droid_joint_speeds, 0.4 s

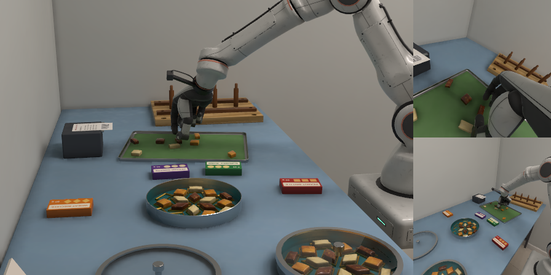R joints 31 25 100 -54 36 81, 623 -398 20, 21 4 -98, 13 -99 -1, 25, tips 23 34 155, 24 99 156, 9 62 105, -14 57 94, -30 55 85. Torso joints 377. Base. Camera 777 1225 526, -14 -94 -30, -99 15 0

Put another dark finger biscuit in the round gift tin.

[-0.01, 0.04, 0.03, -0.09, -0.06, 0.10, 0.88, 0.002, 0.015, 0.002, 0.003, -0.013, 0.003, 0.000, 0.000, 0.000, 0.000, 0.000, 0.000, 0.000, 0.000, 0.000, 0.000, 0.000, 0.000, 0.000]
